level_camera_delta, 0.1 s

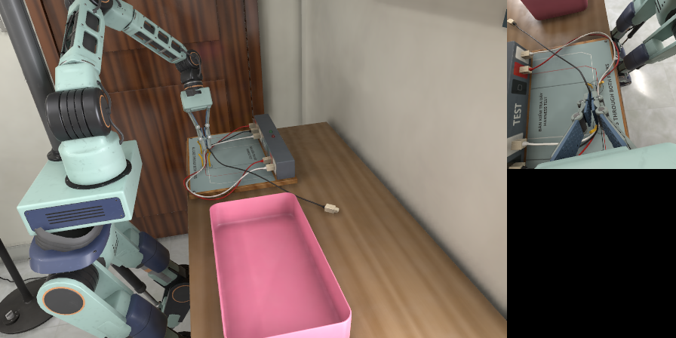R -200 538 1119, 14 88 -45, -95 0 -30, 3. Base. Camera 621, -4 50 86, 100 7 0

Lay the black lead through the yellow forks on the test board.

R492497499496533500497 B500500500
